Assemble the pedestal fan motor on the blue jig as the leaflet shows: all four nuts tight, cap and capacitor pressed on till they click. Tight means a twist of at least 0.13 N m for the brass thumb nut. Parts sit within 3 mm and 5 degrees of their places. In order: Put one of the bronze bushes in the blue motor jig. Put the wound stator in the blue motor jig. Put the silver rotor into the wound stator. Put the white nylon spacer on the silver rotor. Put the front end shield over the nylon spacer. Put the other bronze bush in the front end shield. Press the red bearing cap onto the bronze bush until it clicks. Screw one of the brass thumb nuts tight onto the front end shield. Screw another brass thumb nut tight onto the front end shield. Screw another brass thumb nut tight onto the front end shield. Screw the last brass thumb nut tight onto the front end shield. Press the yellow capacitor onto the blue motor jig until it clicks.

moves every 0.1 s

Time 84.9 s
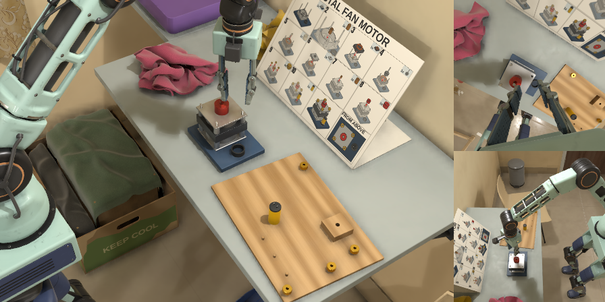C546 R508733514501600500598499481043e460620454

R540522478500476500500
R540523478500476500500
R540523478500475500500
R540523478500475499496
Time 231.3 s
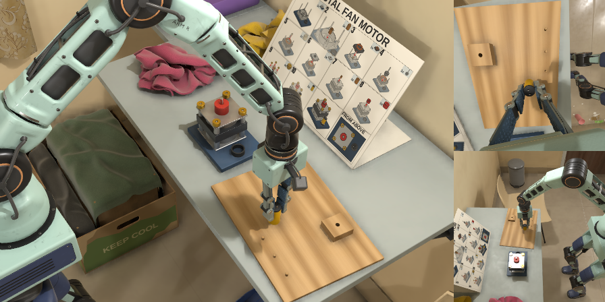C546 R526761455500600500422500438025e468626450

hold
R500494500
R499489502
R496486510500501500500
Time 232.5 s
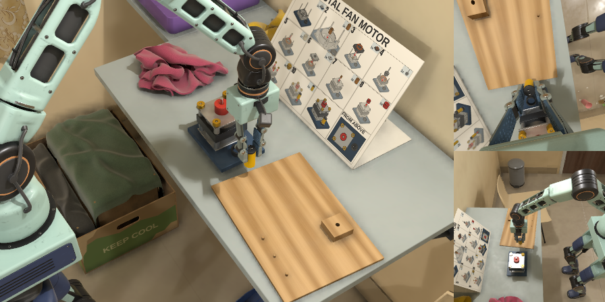C546 R512751490500600499414499450025e453622465

R484495543501505500500
R486499535500503500500
R490503525
R495508513
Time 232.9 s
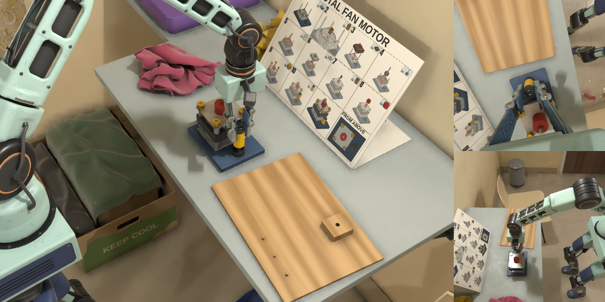C546 R507751503500600499412500453025e447624472

R498510505501500500500
R500508501
hold
hold
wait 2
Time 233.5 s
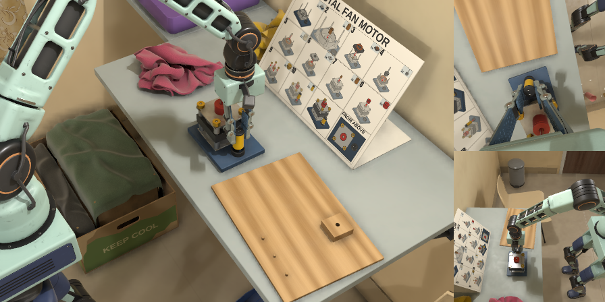C546 R507753504500600500412500453025e448626473

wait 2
R500502500
R500505501
R500508501500499500500
R500510500
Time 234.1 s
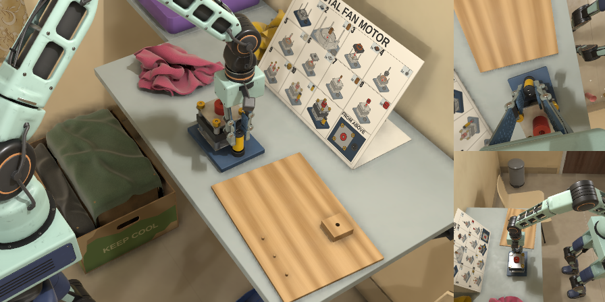C546 R507755504500600500412500453025e449627474

R500510499
R500511500
R500512500
R500511500
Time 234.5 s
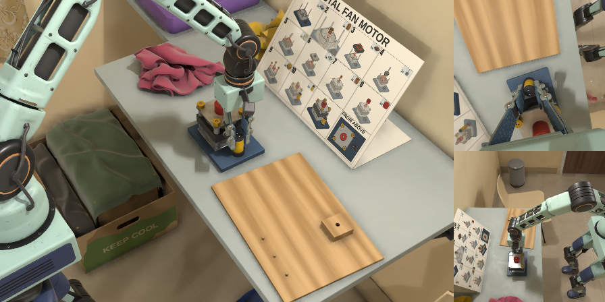C546 R507758504500600500412500452025e450629475

R500511500
R500507500
R500504500
R500502500
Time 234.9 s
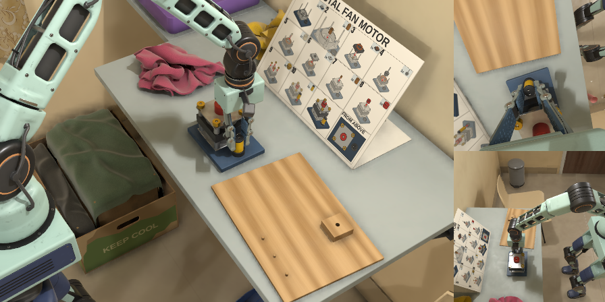C546 R507759504500600500412500452025e450629475

R500501500
hold
hold
R500500500
R500499500
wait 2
R500499500500500500513
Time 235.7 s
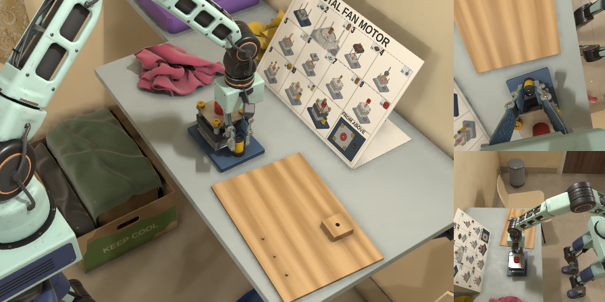C546 R507759504500600500412500452025e450629475

hold
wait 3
R500500500
hold
hold
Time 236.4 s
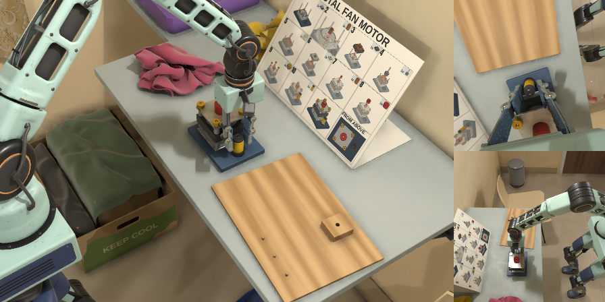C546 R507759504500600500412500452038e450629475

R500494500
R500487500
R500475500
R500464500
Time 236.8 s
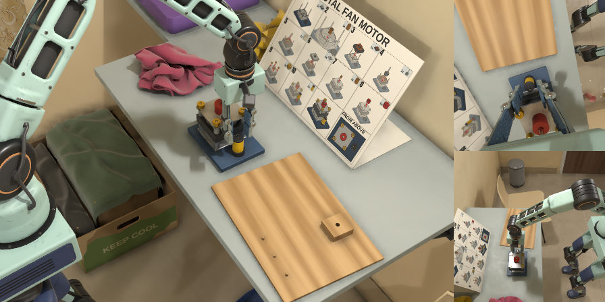C546 R507751504500600500412500453038e448626473

R499456500
R497453499500500500516
R490455494
R482459488499500501533
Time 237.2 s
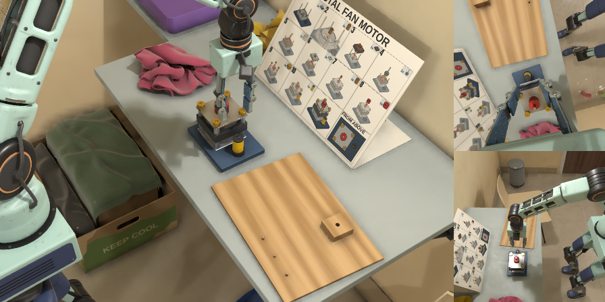C546 R504731502501600500412501453058e440615466

R477466485
R476473485500500500516
R481482488
R488489493
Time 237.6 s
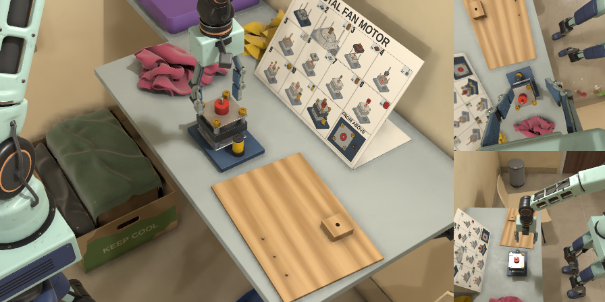C546 R495720496501600501412501453081e431606457

R495496497499500501500
hold
R500500500
hold
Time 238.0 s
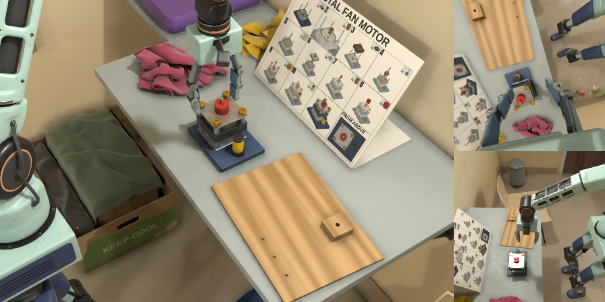C546 R494719496500600500412500453081e430605456

hold
hold
hold
hold
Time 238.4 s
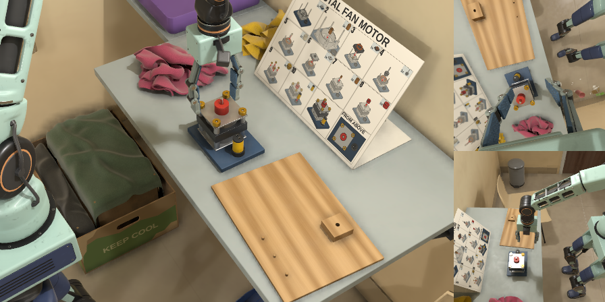C546 R494719496500600500412500453081e430605456

hold
hold
hold
hold
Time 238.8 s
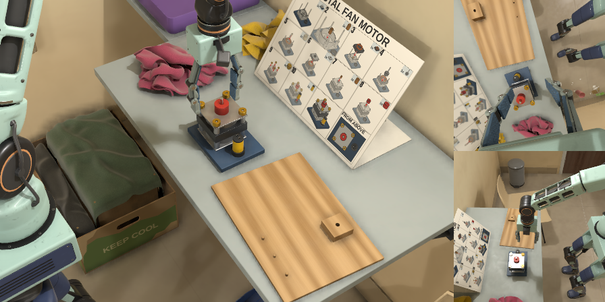C546 R494719496500600500412500453081e430605456

done
